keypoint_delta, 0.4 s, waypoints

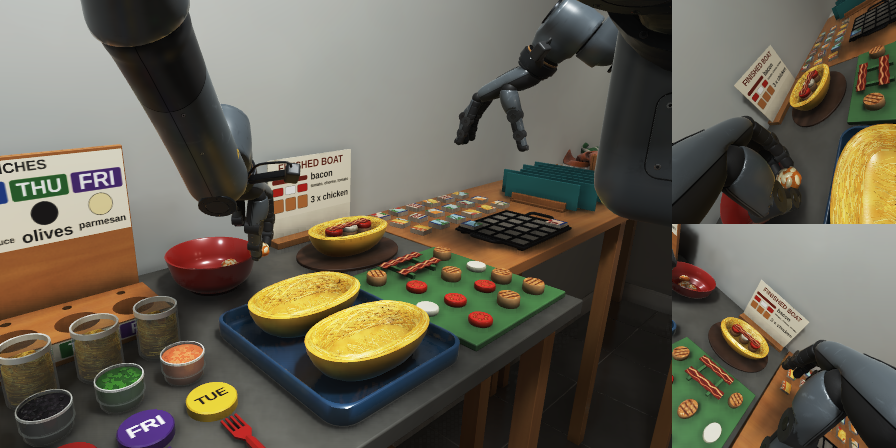R 284 137 914, 0 100 0, -72 0 70, 96, tips 17 -13 122, 29 106 123, 6 107 125, -18 107 121. L -120 278 743, 0 100 10, -5 10 -99, 22, tips 17 -26 124, 25 -65 125, 6 -64 125, -14 -42 56. Base. Camera 392, 0 31 95, 100 -1 0

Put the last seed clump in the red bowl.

R501500499499500501499499501t500500500 L466502551500498529484497498t501491498i500503499m500503498r500500500 B500500500
